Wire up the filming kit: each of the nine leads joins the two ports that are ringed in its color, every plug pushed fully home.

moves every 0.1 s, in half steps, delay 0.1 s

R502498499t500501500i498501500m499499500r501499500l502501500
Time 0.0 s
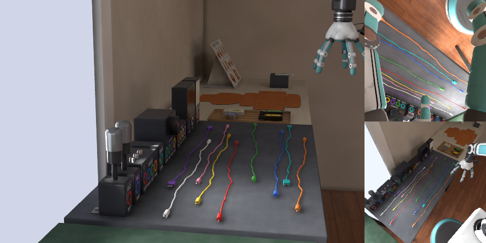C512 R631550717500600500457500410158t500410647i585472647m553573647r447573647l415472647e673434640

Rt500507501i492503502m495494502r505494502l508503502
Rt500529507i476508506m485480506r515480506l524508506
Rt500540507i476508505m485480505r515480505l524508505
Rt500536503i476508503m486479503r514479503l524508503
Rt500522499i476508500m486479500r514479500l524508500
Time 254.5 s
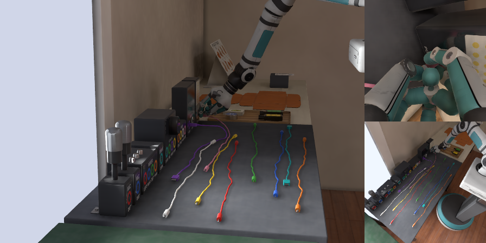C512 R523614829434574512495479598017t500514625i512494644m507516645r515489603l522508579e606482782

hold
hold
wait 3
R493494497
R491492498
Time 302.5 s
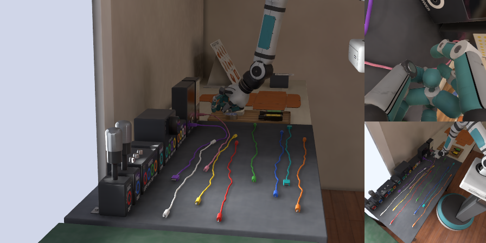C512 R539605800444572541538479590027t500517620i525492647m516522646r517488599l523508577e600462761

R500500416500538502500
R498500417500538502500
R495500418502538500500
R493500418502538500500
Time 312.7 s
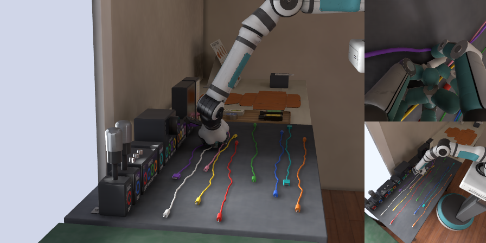C512 R532623744512569572597477506022t500513626i526492647m515521647r515490604l522508581e582496709

Rt500515474
hold
hold
Rt500515476
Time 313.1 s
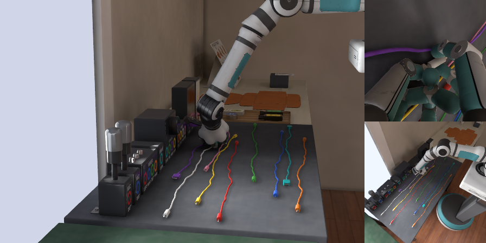C512 R532623744512569572597477506022t500513625i526492647m515521647r515490604l522508581e582496709

Ri490503500m494492500
hold
hold
Rt500515475m496494499
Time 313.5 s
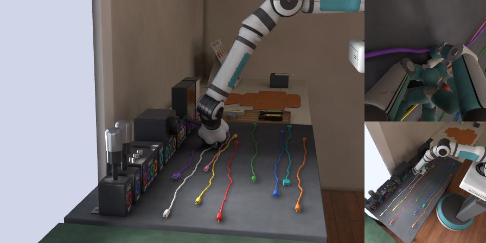C512 R531622744511569572597477506019t500514626i522493649m512517648r515490604l522508581e582496709

Ri487504495m495492497
Ri482505492m493489495
Rt500514477i482506492m492487494
R504504501i483505492m492486492
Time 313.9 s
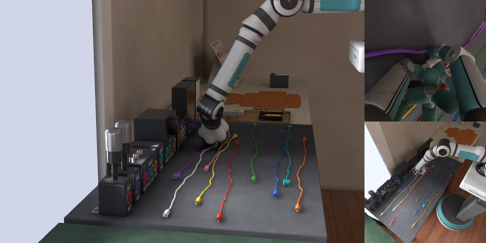C512 R531622745512568572597477506017t500514625i520493649m510515648r515490604l522508581e582496709

Rm492485491
Rt500514476m495487491
Rt500514475m496488492
Rm498489493
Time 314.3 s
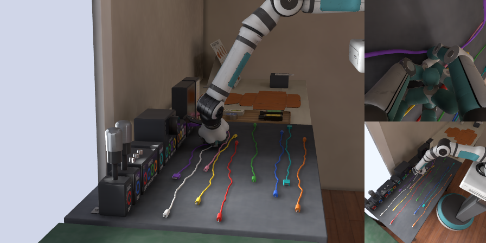C512 R532622745512568572597477506015t500514625i519492649m508512646r515490604l522508580e582496709

Rm499490494
R504504499t500520470m500491495
R506494499498496500500t500521470m501491496
R508486499m503492498
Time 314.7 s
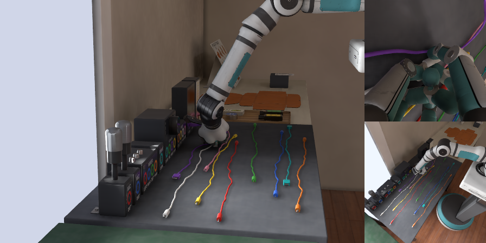C512 R532622745511568572597477507015t500515625i517492648m507512645r515490604l522508580e582495709

R508478500498496500500m505493500
R506476501498496500500m508494502
Rm508496502
Rm499503501
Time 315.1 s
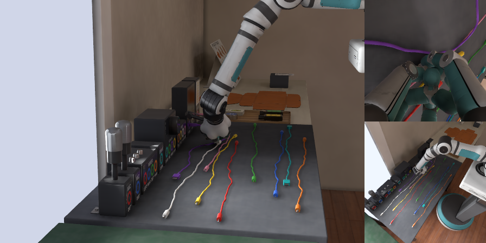C512 R533618744509569572597478510017t500516626i505496642m514507646r515491604l522509580e583490709

Rm495505500
Rt500518468
Rt500503495i505499502m503511500r495496507
Rt500482514i512497503r493497509
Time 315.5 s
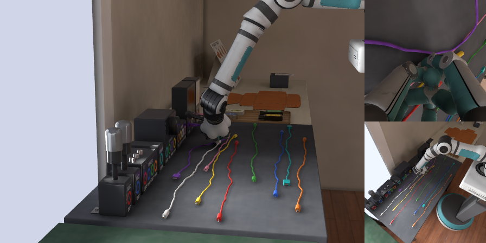C512 R533618744509569572597477510018t500515627i505498641m511513647r515490605l522508581e583490709

Rt500484507i512497503r493498509
Rt500483507i513496503r494500510
Rt500483505i512496503r498501508
Rt500483506r499501507
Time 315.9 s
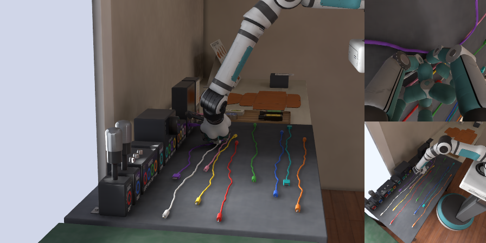C512 R533618744509569572597477509012t500497636i518494645m515521647r508489618l520507590e583490709

Rt500488503i506498501r499502507
Rr498502507
Rr498503507
Rt500497502r498502506
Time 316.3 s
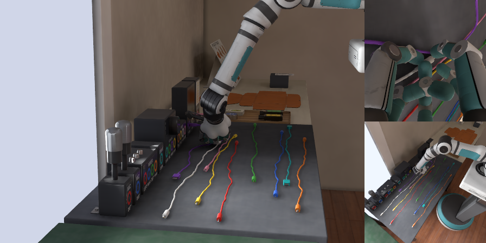C512 R533618744509569572597477509020t500483641i525492646m515521647r506492628l520507593e583490709

Rt500493505
Rt500494505
hold
R502494498
